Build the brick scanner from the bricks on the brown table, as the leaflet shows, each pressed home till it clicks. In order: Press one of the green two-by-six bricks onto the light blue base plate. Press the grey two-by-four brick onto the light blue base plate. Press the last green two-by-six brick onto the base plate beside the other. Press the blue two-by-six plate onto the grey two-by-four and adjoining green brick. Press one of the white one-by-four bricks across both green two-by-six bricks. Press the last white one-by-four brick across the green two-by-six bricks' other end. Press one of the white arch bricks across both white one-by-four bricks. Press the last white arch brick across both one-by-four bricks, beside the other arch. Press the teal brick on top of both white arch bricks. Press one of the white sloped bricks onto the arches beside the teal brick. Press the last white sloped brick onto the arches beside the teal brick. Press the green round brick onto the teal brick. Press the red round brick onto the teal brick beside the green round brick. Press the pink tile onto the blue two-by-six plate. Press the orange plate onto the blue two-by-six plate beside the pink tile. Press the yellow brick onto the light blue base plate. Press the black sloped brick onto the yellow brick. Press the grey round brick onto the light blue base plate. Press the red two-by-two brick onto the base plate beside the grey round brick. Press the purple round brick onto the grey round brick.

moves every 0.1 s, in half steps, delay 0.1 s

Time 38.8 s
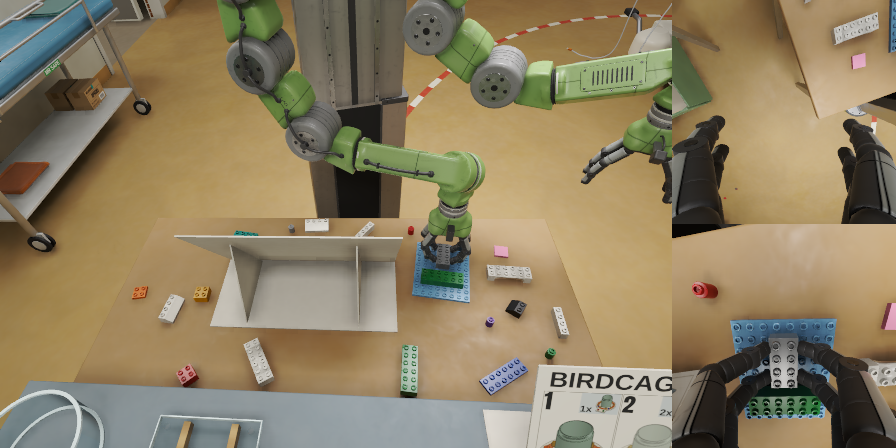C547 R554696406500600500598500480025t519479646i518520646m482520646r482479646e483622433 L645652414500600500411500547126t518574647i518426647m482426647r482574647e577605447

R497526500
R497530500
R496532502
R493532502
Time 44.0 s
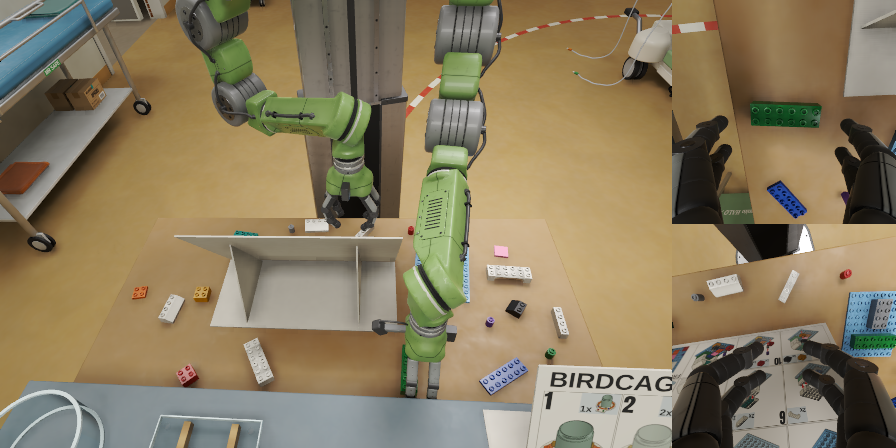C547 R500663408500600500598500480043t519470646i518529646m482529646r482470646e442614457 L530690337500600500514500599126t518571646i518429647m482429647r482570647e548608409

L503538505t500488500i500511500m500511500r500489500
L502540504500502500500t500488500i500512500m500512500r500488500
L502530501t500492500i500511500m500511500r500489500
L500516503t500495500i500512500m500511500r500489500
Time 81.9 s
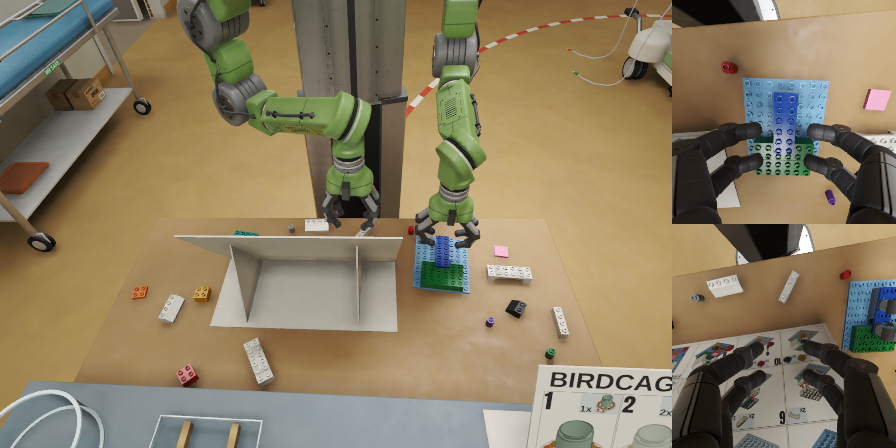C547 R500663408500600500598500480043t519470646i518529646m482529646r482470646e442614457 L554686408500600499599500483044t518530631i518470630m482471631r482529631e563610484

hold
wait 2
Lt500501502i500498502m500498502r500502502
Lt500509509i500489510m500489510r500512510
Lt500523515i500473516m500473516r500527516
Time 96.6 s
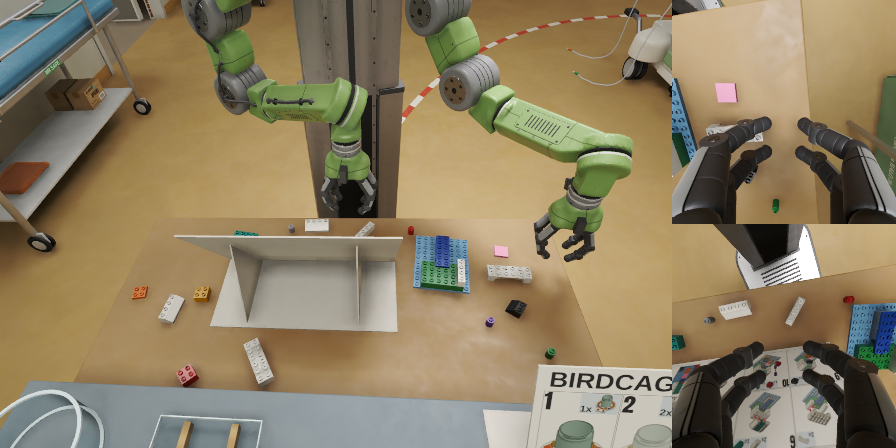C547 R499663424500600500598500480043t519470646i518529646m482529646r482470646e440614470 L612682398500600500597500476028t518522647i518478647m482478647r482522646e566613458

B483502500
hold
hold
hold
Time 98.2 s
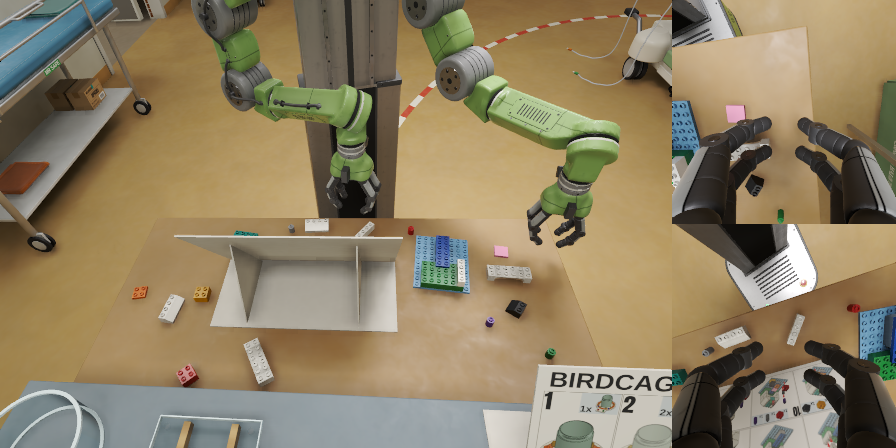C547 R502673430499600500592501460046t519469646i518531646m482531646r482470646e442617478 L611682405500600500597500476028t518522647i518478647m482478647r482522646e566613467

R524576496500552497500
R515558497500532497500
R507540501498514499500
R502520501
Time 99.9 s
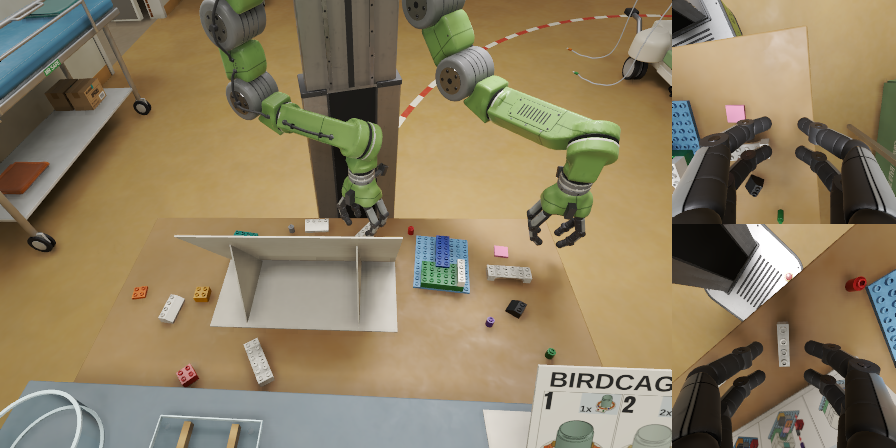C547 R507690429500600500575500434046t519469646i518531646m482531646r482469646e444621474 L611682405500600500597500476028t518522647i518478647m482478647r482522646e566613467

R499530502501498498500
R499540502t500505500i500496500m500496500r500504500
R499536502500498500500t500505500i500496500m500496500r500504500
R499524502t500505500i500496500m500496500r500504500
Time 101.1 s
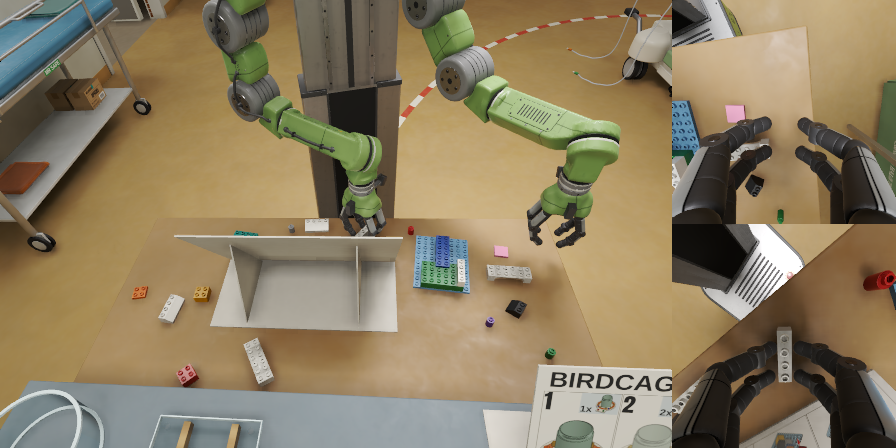C547 R506698430500600500576500435016t519486646i518518646m482518646r482482646e445622474 L611682405500600500597500476028t518522647i518478647m482478647r482522646e566613467

Rt500499500i500499500m500496500r500504500
Rt500499500i500501500m500496500r500504500
Rt500501500i500499500m500501500r500499500
Rt500510496i500487495m500488495r500511495
Rt500519491i500475488m500476488r500524488
Rt500524487i500467482m500468482r500532482
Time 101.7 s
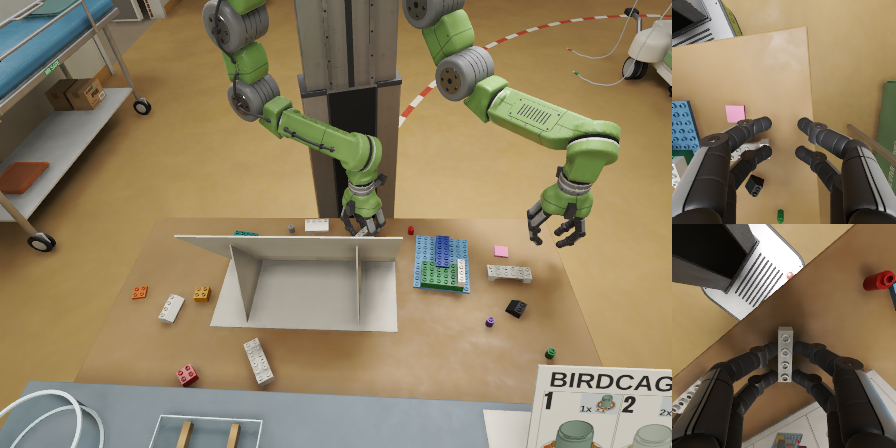C547 R506698430500600500576500435012t519488647i518516646m482515646r482486646e445622474 L611682405500600500597500476028t518522647i518478647m482478647r482522646e566613467

Rt500522488r500530483
hold
R503490500i500469483
R508472499
R526462493500496500500
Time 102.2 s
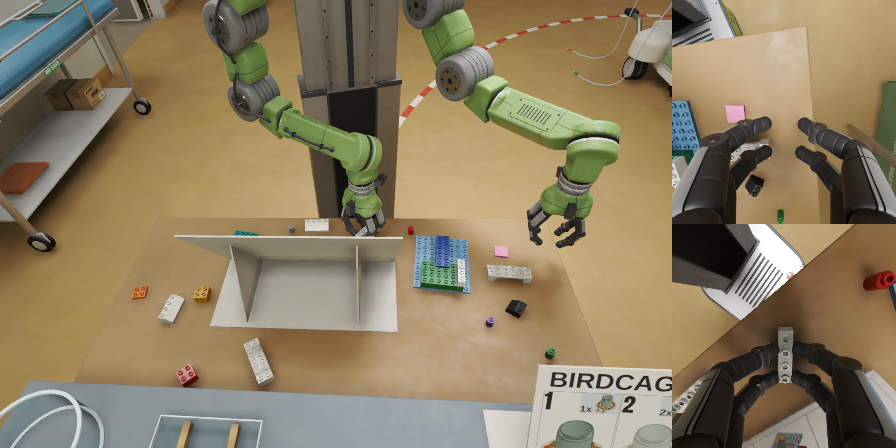C547 R507697429500600500576500435009t519490646i518515645m482513645r482488645e445622474 L611682405500600500597500476028t518522647i518478647m482478647r482522646e566613467

R555462482500488500500
R585470470500478500500
R606476461500470500500
R614484452500464500500
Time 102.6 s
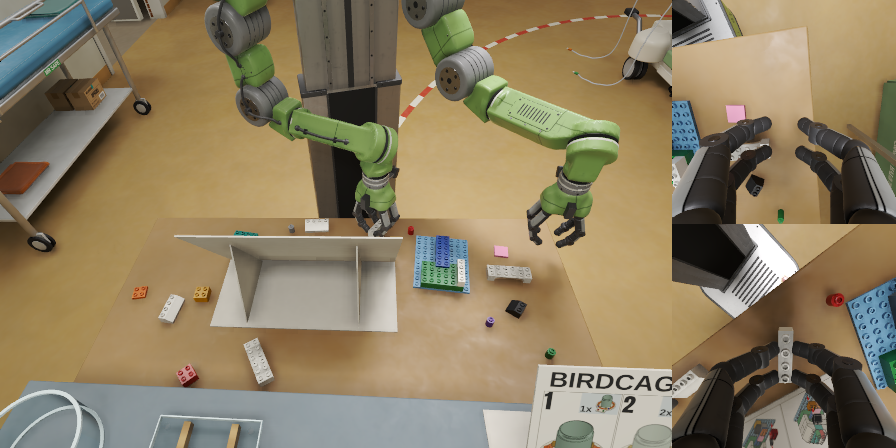C547 R517690426500600500581500442009t519490646i518515645m482513645r482488645e453623468 L611682405500600500597500476028t518522647i518478647m482478647r482522646e566613467

R614484439500460500500
R590484423501460498500
R552484404500462497500
R516490398498466499500
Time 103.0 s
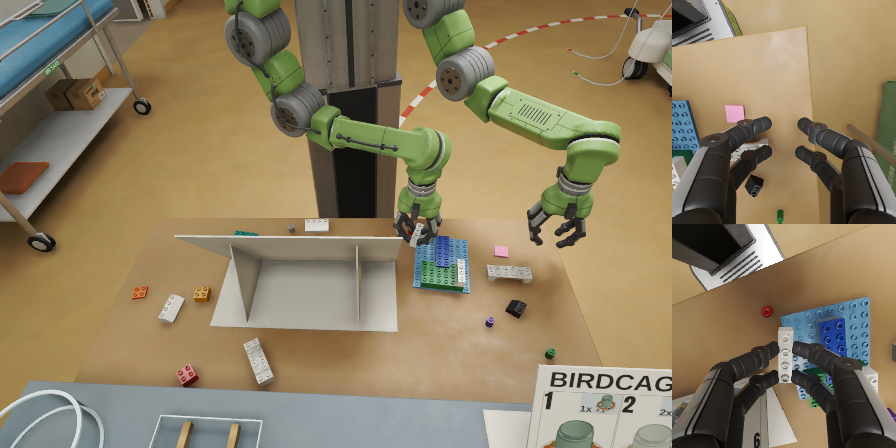C547 R540687413499600501594501466009t519490646i518515645m482513645r482488645e475621454 L612682405500600500597500476028t518522647i518478647m482478647r482522646e566613467

R491496407498476499500
R483506431498486499500
R487518462
R494518485
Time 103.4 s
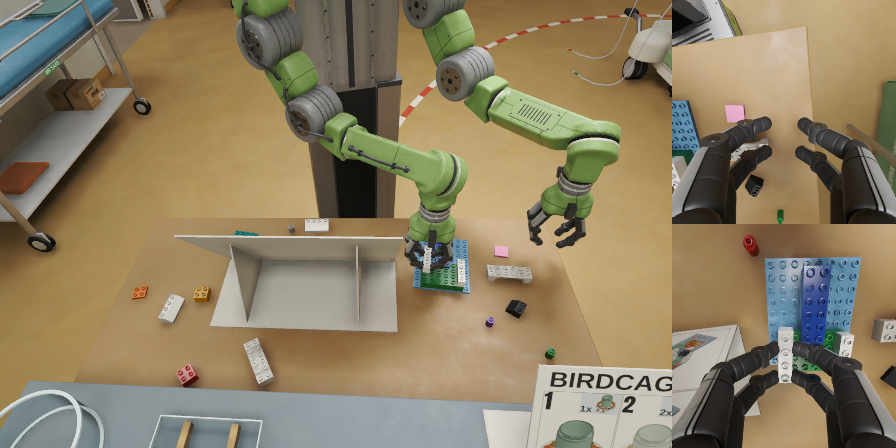C547 R541686394500600501599500484009t519490646i518515645m482513645r482488645e483618444 L612682405500600500597500476028t518522647i518478647m482478647r482522646e566613467

R497510498
R498502503500500500500
hold
hold
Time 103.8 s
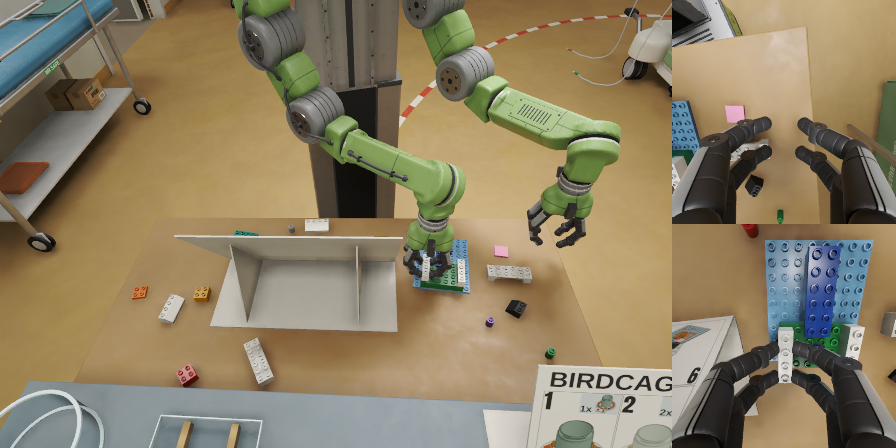C547 R541689392500600501599500484009t519490646i518515645m482513645r482488645e483618443 L612682405500600500597500476028t518522647i518478647m482478647r482522646e566613467

hold
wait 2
R498500503500498500500
R498502506
R498504506500498500500
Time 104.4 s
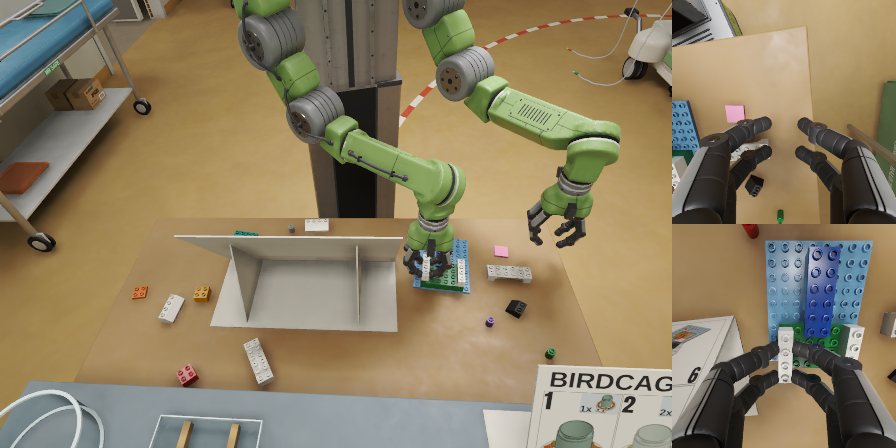C547 R540689392500600501599500485009t519490646i518515645m482513645r482488645e483618443 L612682405500600500597500476028t518522647i518478647m482478647r482522646e566613467

R498504503
R498504499
R497504498
R498504499
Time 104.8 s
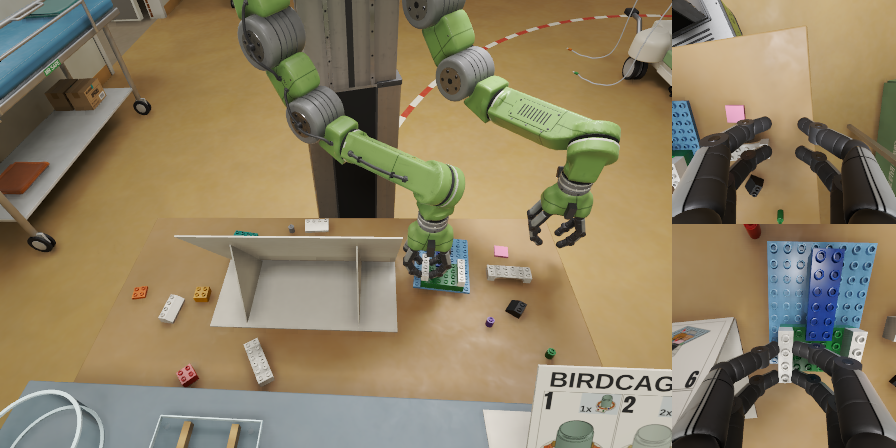C547 R540690393500600501599500486009t519490646i518515645m482513645r482488645e483618443 L612682405500600500597500476028t518522647i518478647m482478647r482522646e566613467

R499502502
hold
R500500500
R498500499
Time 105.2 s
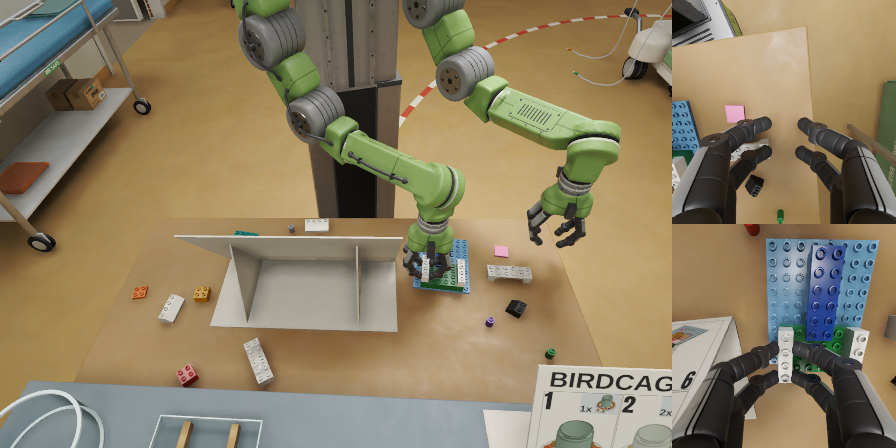C547 R540691392500600501599500486009t519490646i518515645m482513645r482488645e483618443 L612682405500600500597500476028t518522647i518478647m482478647r482522646e566613467

R497500498
R494500501
R495500503
R496502505
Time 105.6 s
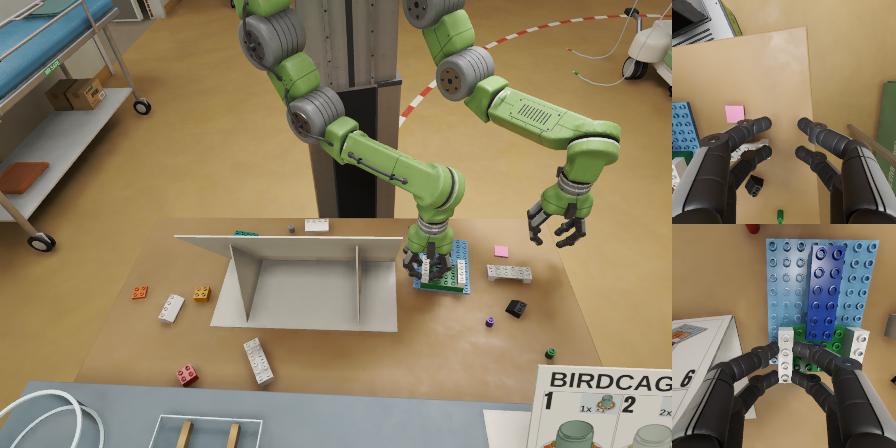C547 R540691392500600501599500486009t519490646i518515645m482513645r482488645e483618443 L612682405500600500597500476028t518522647i518478647m482478647r482522646e566613467

R501502506
R500506503
R499512502
R497518500i500468483r500529485
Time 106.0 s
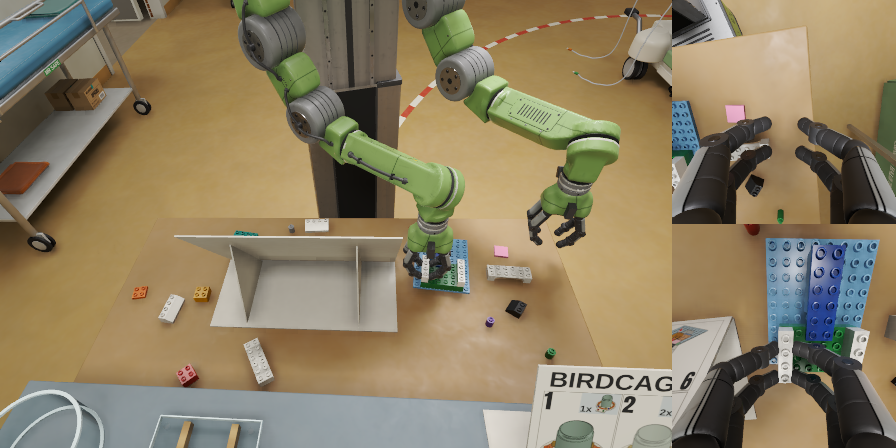C547 R540691392500600501599500486009t519490646i518515645m482513645r482488645e483618443 L611682405500600500597500476028t518522647i518478647m482478647r482522646e566613467

R497522500
R497518500
R496516502500500500500i500469484m500470484r500529484
R496508502
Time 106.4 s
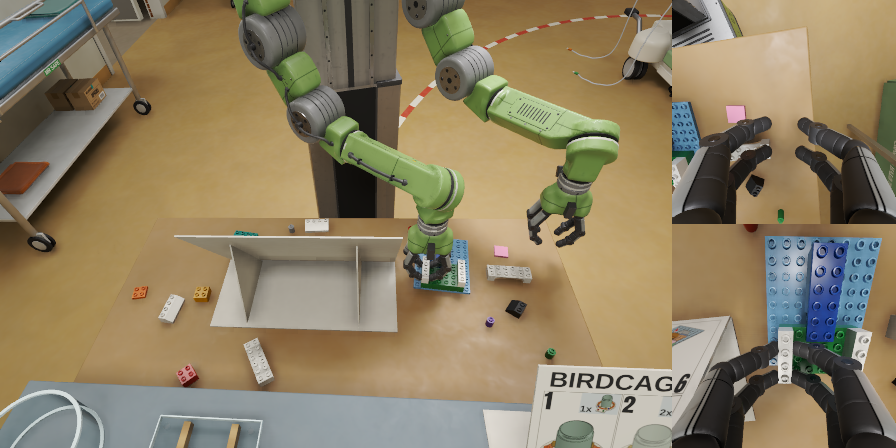C547 R541692392500600500599500486009t519490646i518515645m482513645r482488645e484618442 L611682405500600500597500476028t518522647i518478647m482478647r482522646e566613467

R496502502
R496500502
hold
hold
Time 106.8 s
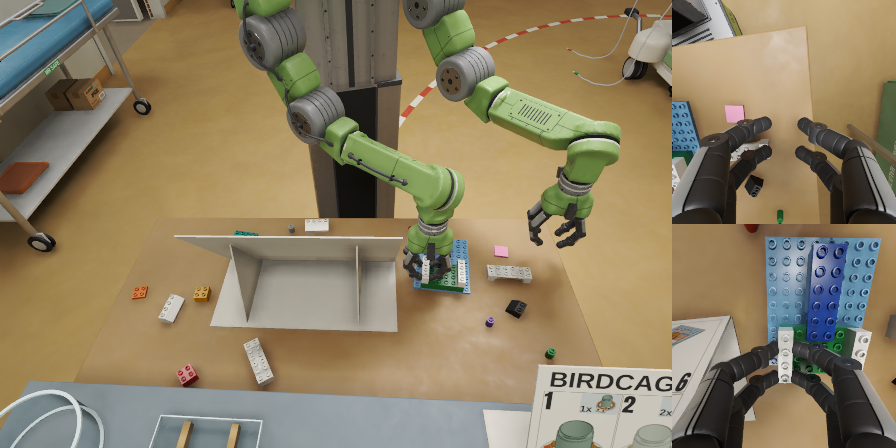C547 R541692392500600501599500486009t519490646i518515645m482513645r482488645e483618443 L612682405500600500597500476028t518522647i518478647m482478647r482522646e566613467

hold
R498500503t500511495i500483493m500484493r500516493
Rt500499500i500499500m500499500r500501500
R499498502i500501500m500501500r500499500
Rt500499500i500501500m500501500r500499500
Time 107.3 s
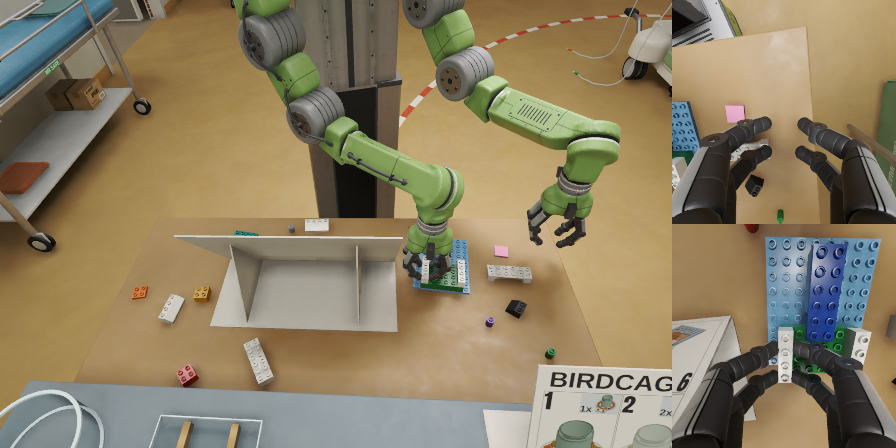C547 R540692392500600500599500486012t519488646i518516646m482515646r482487646e483618443 L612682405500600500597500476028t518522647i518478647m482478647r482522646e566613467

R499496502t500499500i500501500m500501500r500499500
R499490502t500498500i500502500m500502500r500498500
R500472500t500492500i500506500m500507500r500493500
R505452497i500506500
R520436490i500503500m500504500
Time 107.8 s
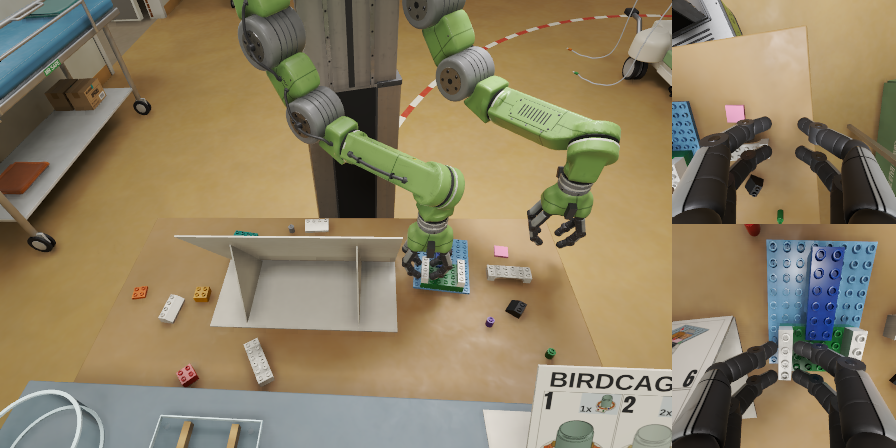C547 R540689392500600501599500486019t519484646i518519646m482518646r482483646e483618443 L612682405500600500597500476028t518522647i518478647m482478647r482522646e566613467

R534428483m500501501r500498501
R544428476
R547442476t500499500
R536466483
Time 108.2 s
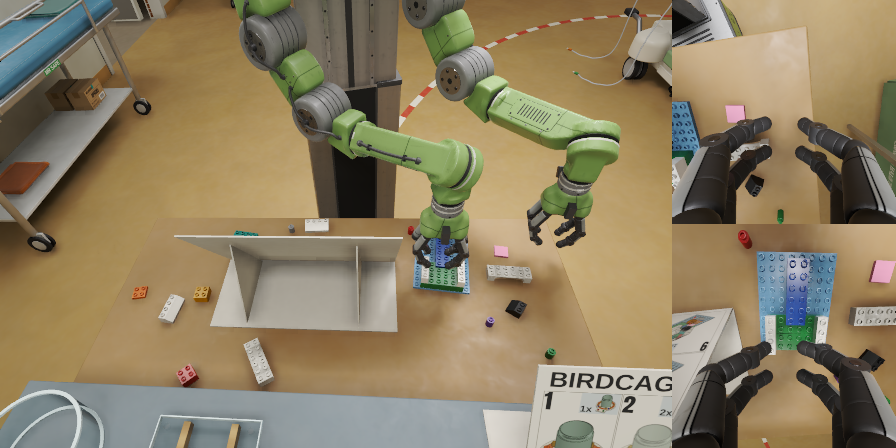C547 R547675389500600500599500486028t519479646i518523646m482522647r482478646e488614439 L612682405500600500597500476028t518522647i518478647m482478647r482522646e566613467

R521488489
R509498495
hold
hold
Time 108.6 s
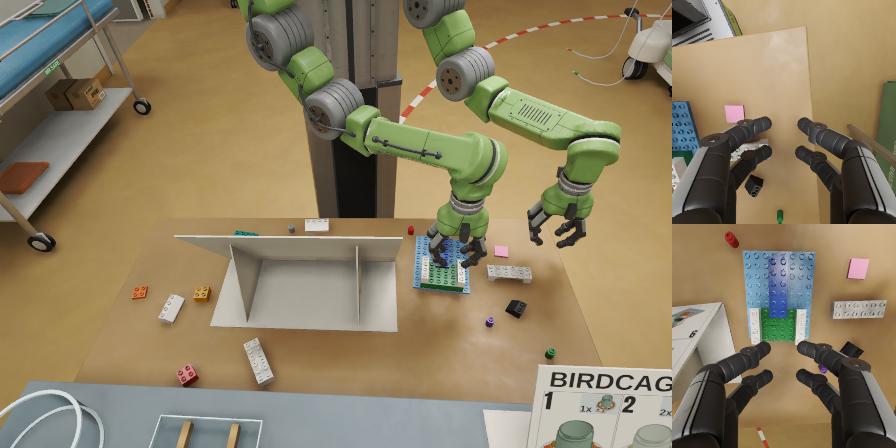C547 R553671386500600501599500486029t519478646i518523646m482522647r482478647e494611435 L612682405500600500597500476028t518522647i518478647m482478647r482522646e566613467

hold
hold
B500506500
B501513500
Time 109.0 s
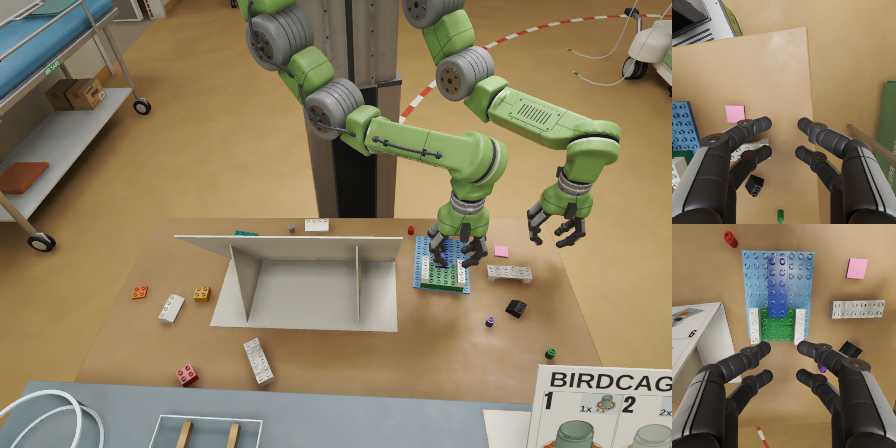C547 R553671386500600500599500486029t519478646i518523646m482522647r482478647e494611435 L612682405500600500597500476028t518522647i518478647m482478647r482522646e566613467

B501517500
B501511500
R503500502
hold
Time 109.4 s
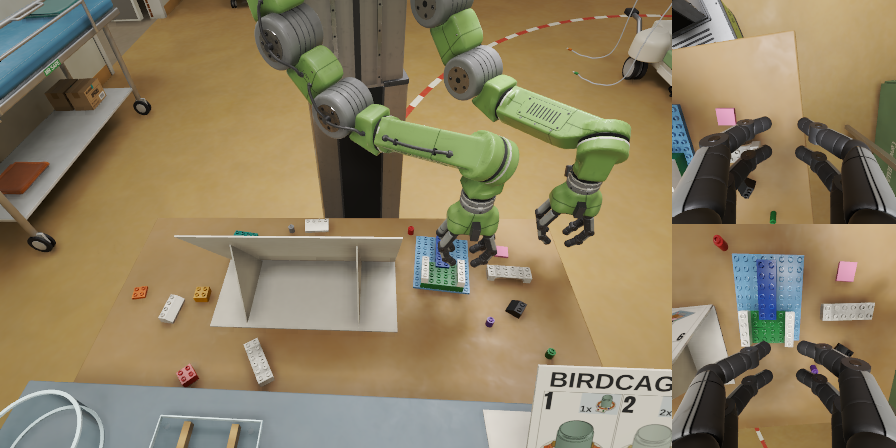C547 R558671386500600500599500486029t519478646i518523646m482522647r482478647e499611436 L617682405500600500597500476028t518522647i518478647m482478647r482522646e571613467

hold
hold
hold
hold
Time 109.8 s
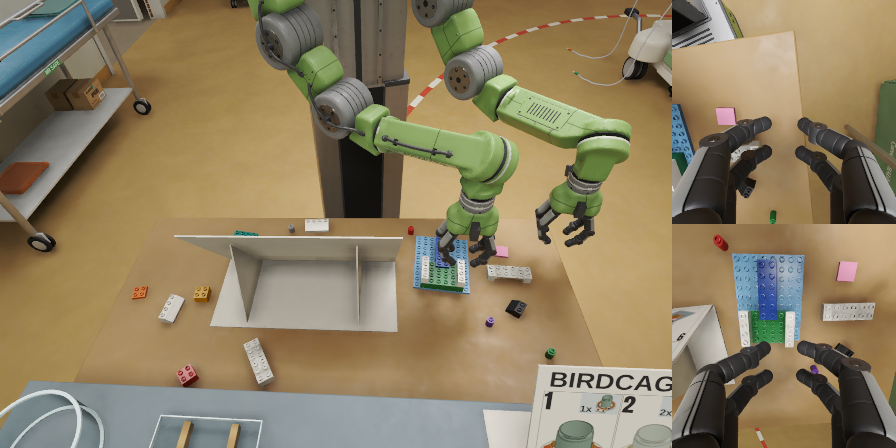C547 R557671386500600501599500486029t519478646i518523646m482522647r482478647e498611436 L616681405501600500597499476028t518522647i518478647m482478647r482522646e571613468

hold
hold
hold
hold
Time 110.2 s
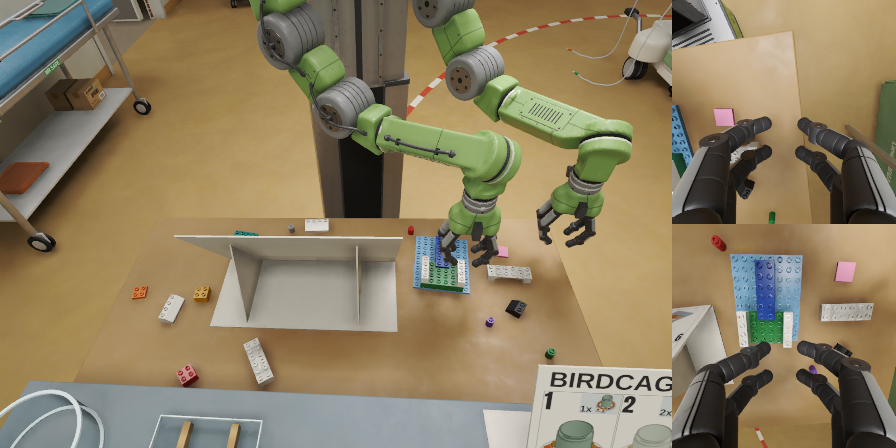C547 R558671386500600500599500486029t519478646i518523646m482522647r482478647e499611436 L617682405500600500597500476028t518522647i518478647m482478647r482522646e571613467

R488500480t500494501i500505501m500506500r500494500
R482502455500498500500t500489501i500511501m500511500r500488500
R473506428500496500500t500484500i500515500m500516500r500484500
R466508410500492500500i500512500
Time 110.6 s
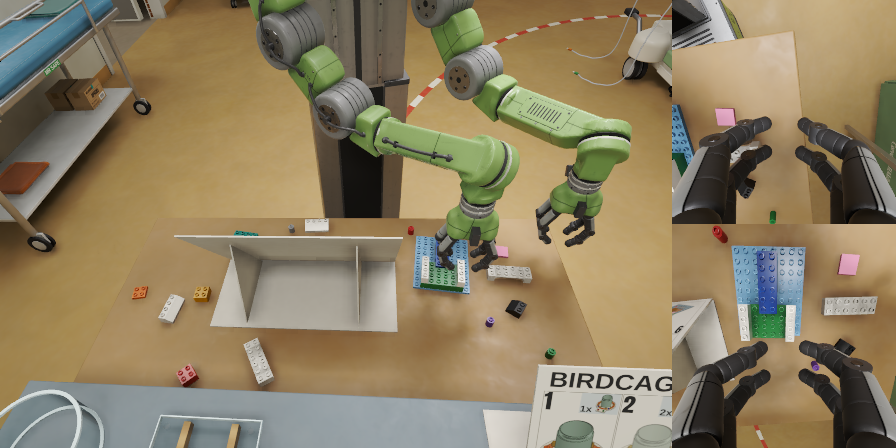C547 R556672382500600501599500486039t519472647i518527647m482527647r482473647e499610433 L616682405500600500597500476028t518522647i518478647m482478647r482522646e571613467

R457510393498486499500
R451510383498482499500
R441512383498480499500
R430512392498478499500
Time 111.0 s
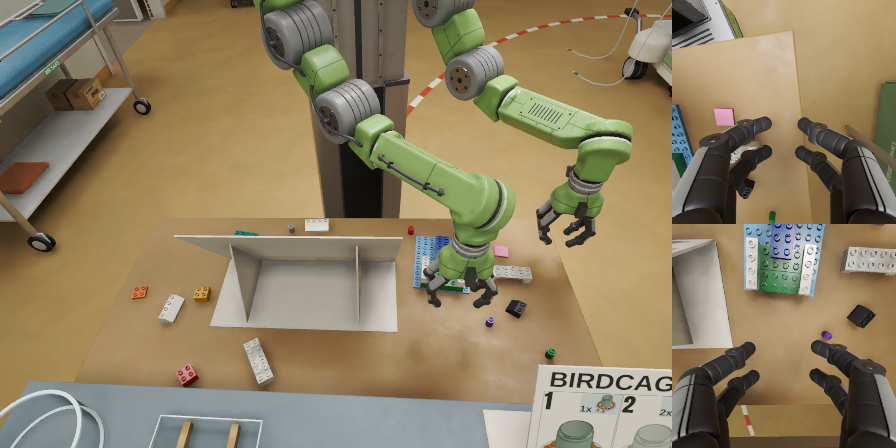C547 R548674360500600501600500495062t519461646i518538647m482538647r482462647e500603420 L617682405500600500597500476028t518522647i518478647m482478647r482522646e571613467

R407514415497478500500
R387512440497480500500
R374514473498480499500
R367512495498480499500
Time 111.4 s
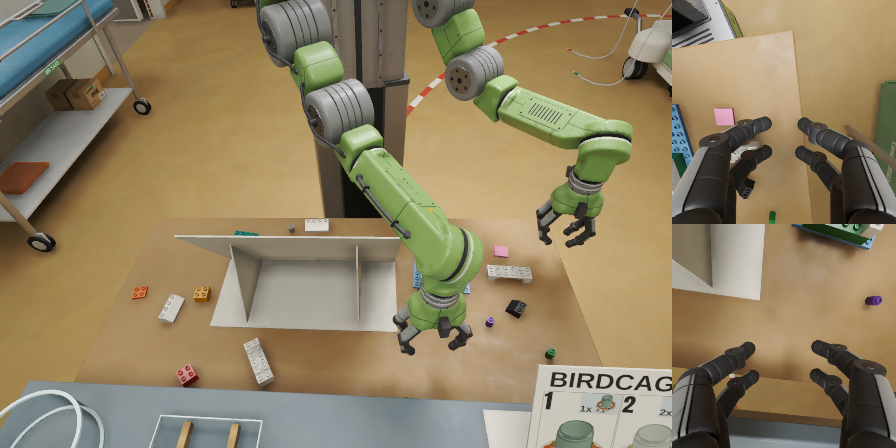C547 R531678341500600501599500510062t519461646i518539647m482539647r482462647e495597408 L617682405500600500597500476028t518522647i518478647m482478647r482522646e571613468

R363514510499478502500
R365512511499478502500
R366514509499480502500
R367514508499480502500
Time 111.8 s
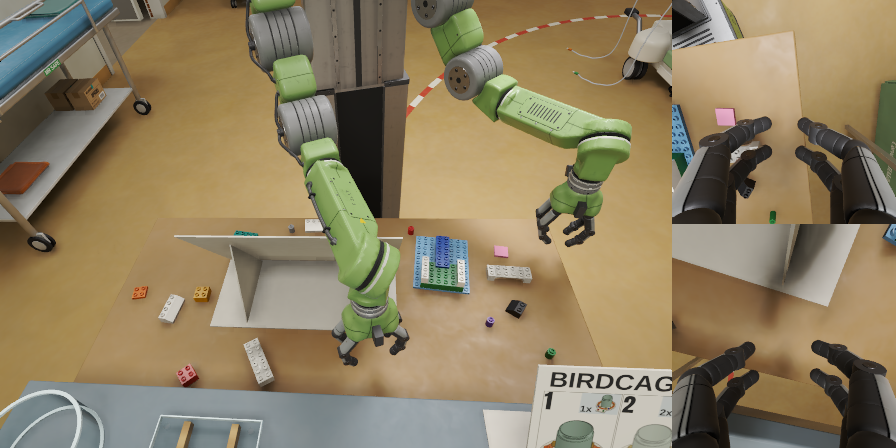C547 R503680341501600500597499526062t519461646i518539647m482539647r482462647e480606414 L616682405500600500597500476028t518522647i518478647m482478647r482522646e571613468

R369514509502480501500
R367514511502480501500
R369512509499480502500
R374514508499482502500
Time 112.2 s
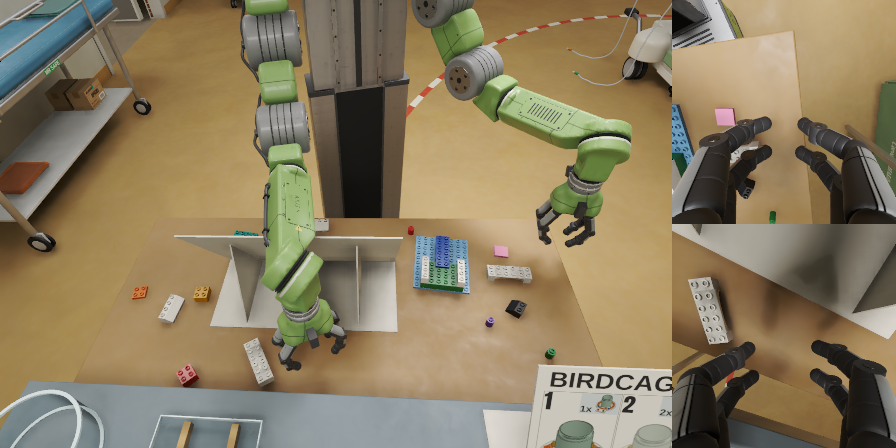C547 R475683342501600501592499539062t519461646i518539647m482539647r482462647e469610418 L617682405500600500597500476028t518522647i518478647m482478647r482522646e571613467

R390514508500488500500
R409514505500494503500
R441518504500498503500
R466520504
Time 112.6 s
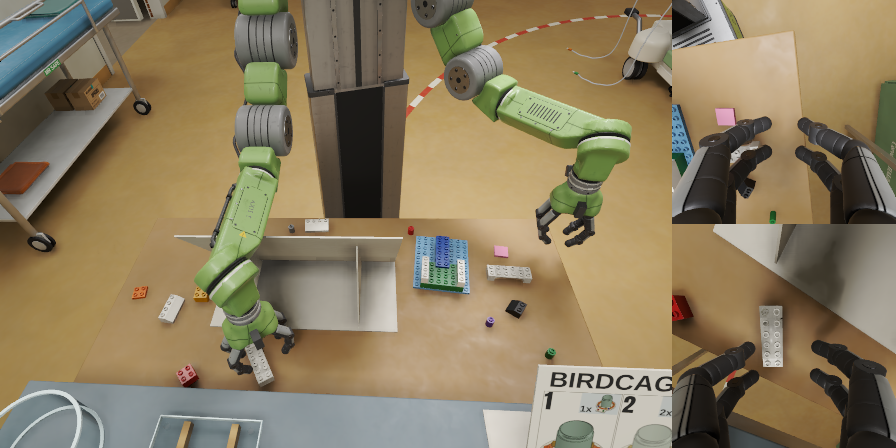C547 R452687343501600500588499548062t519461646i518539647m482539647r482462647e460610419 L616682405500600500597500476028t518522647i518478647m482478647r482522646e571613467

R486510502
hold
R499498502
hold
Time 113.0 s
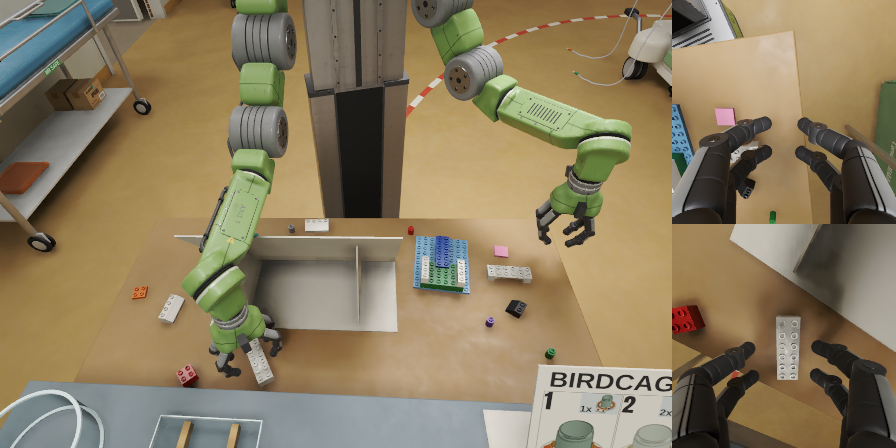C547 R447689344500600501588500548062t519461646i518539647m482539647r482462647e458610418 L616682405500600500597500476028t518522647i518478647m482478647r482522646e571613467

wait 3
R502498501
hold
R502496501
hold
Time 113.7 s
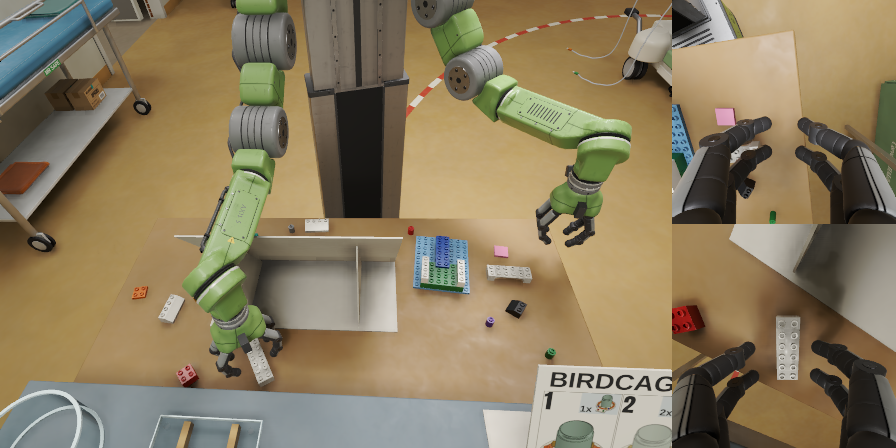C547 R447689344500600500588500548062t519461646i518539647m482539647r482462647e459610418 L616682405500600500597500476028t518522647i518478647m482478647r482522646e571613467

hold
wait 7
R500500500
hold
hold
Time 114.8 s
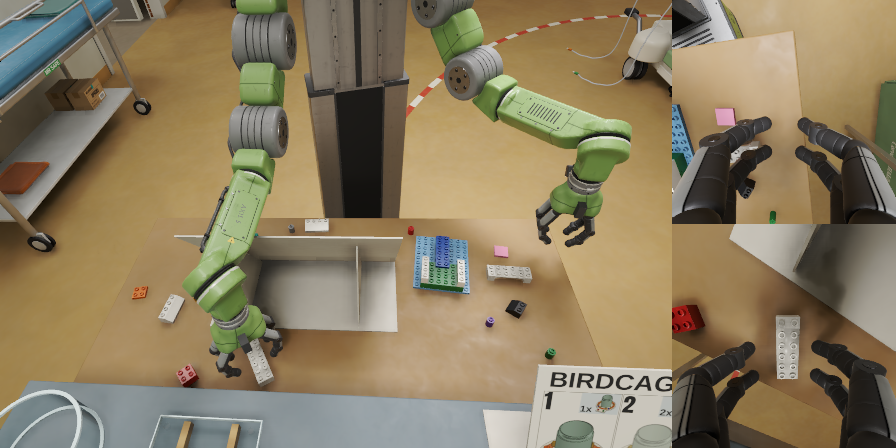C547 R447689343500600501588500548062t519461646i518539647m482539647r482462647e459610418 L616682405500600500597500476028t518522647i518478647m482478647r482522646e571613467

hold
hold
R500498503
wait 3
B504497493
B511491479
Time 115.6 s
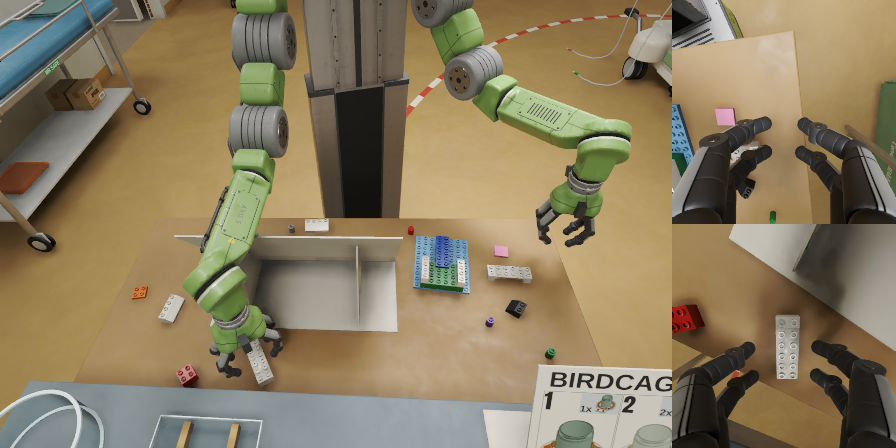C547 R447689343500600500588500548062t519461646i518539647m482539647r482462647e459610418 L616682405500600500597500476028t518522647i518478647m482478647r482522646e571613467

B520482462
B528475447
B534470436
B536467431
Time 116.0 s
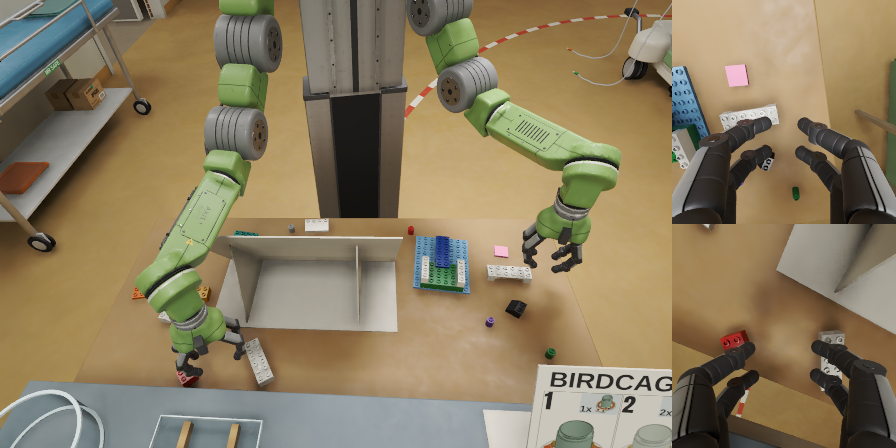C547 R424689343500600500593500537062t519461646i518539647m482539647r482462647e447610415 L600682384500600500594500465028t518522647i518478647m482478647r482522646e563613454

B536467431
B533470437
B527475446
B519482461
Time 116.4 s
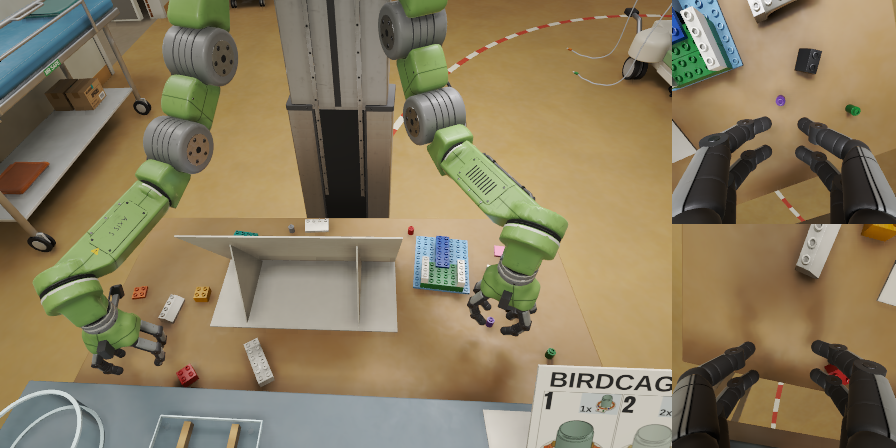C547 R385690345501600501598499519062t519461646i518539647m482539647r482462647e422610413 L565682352501600501585500448028t518522647i518478647m482478647r482522646e543613428

B511490478
hold
hold
hold
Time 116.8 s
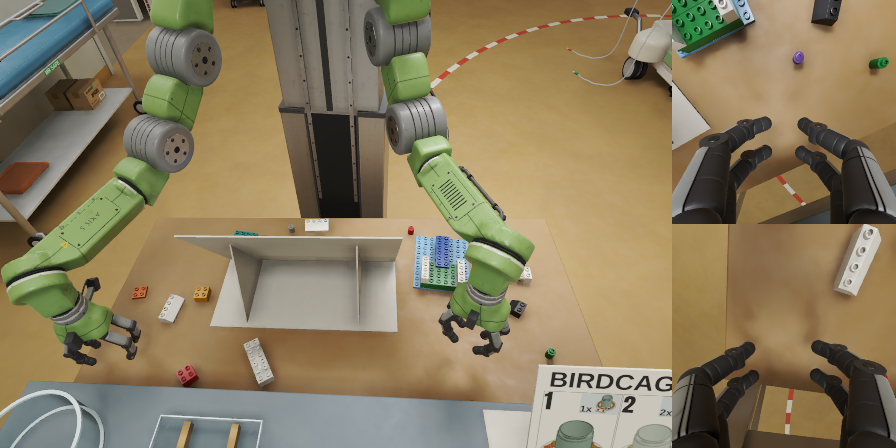C547 R374690349501600500599499513062t519461646i518539647m482539647r482462647e412610415 L554682345501600500582499443028t518522647i518478647m482478647r482522646e534613420

hold
hold
hold
hold
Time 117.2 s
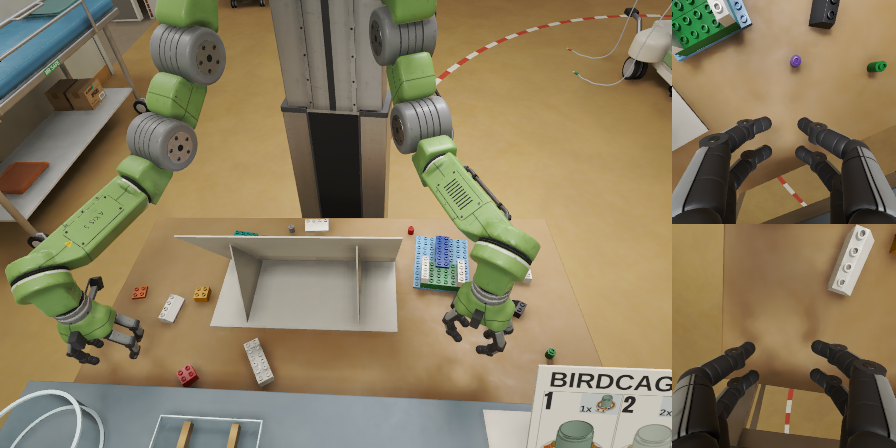C547 R375689349500600501599500513062t519461646i518539647m482539647r482462647e412610414 L555682346500600500582500443028t518522647i518478647m482478647r482522646e535613420

hold
hold
hold
L479500501500498500500t500502499i500498500m500497500r500503500
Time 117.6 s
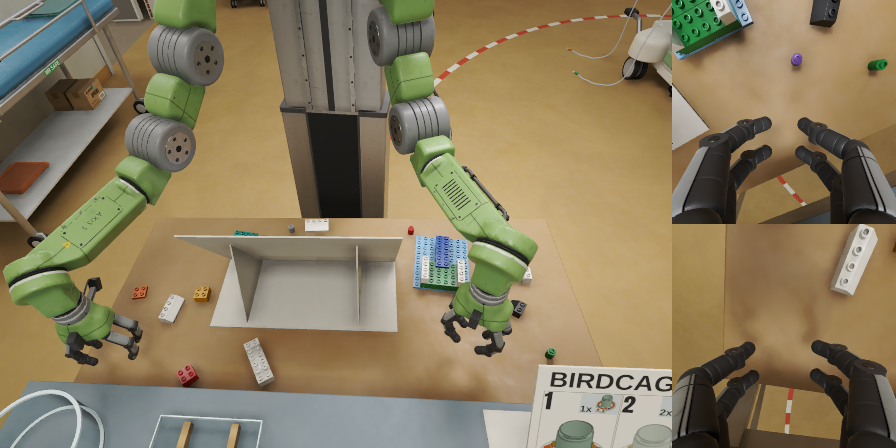C547 R375689348500600500599500513062t519461646i518539647m482539647r482462647e412610414 L555682345500600500582500443028t518522647i518478647m482478647r482522646e535613420

L452502500500496500500t500508499i500492500m500492500r500508500
L426502501500488500500t500513500i500487500m500487500r500513500
L408504501500480500500t500514500i500485500m500486500r500514500
L392504502499468502500t500509500m500490500
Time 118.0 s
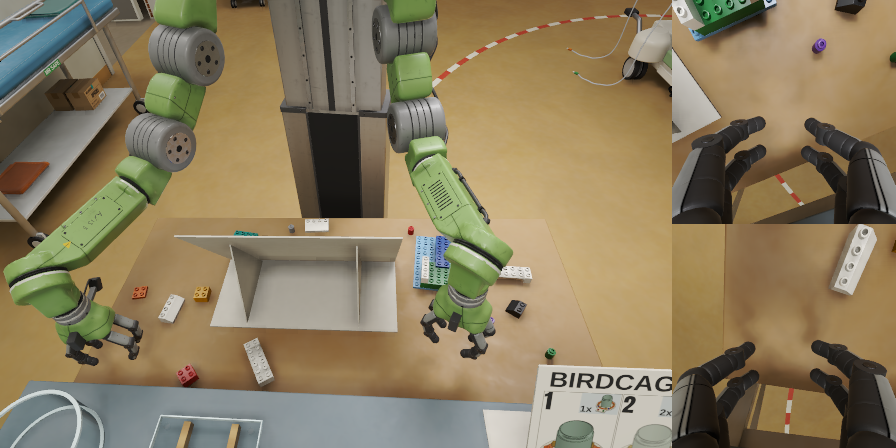C547 R375689348500600500599500513062t519461646i518539647m482539647r482462647e412610414 L544682345501600500585499448048t518533647i518469647m482469647r482531646e533614421

L379504502499460502500
L373504500499454502500i500498500
L372506501500454503500
L372504499500454503500
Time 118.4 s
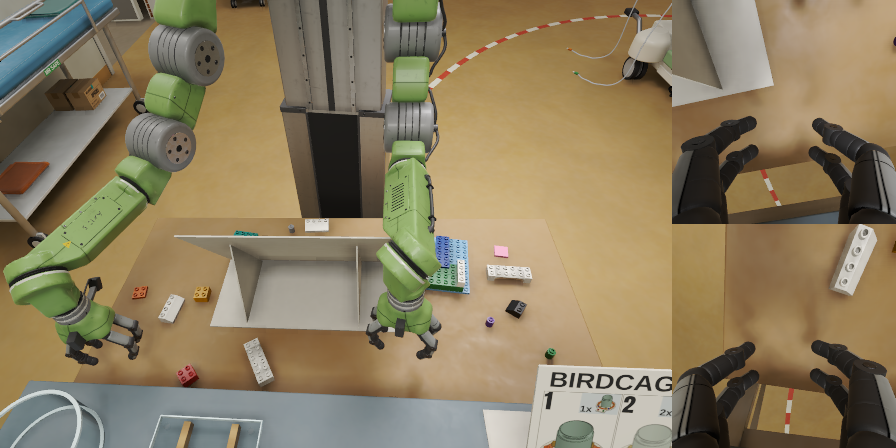C547 R375689349500600500599500513062t519461646i518539647m482539647r482462647e412610414 L518683345501600500597499475061t518539646i518461647m482462647r482538646e530615421

L372504499500454503500
L370504500499454502500
L373504500499454502500
L372504499499454504500
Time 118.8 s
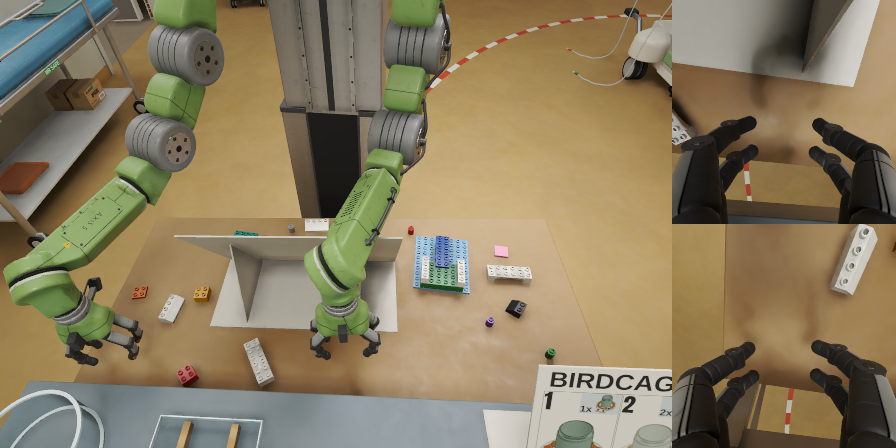C547 R375689348500600500599500513062t519461646i518539647m482539647r482462647e412610414 L491685345502600500600498507062t518539646i518461647m482462647r482538646e524616415

L372504499499454504500
L374504498499458502500
L382504499499462502500
L396504500500472503500
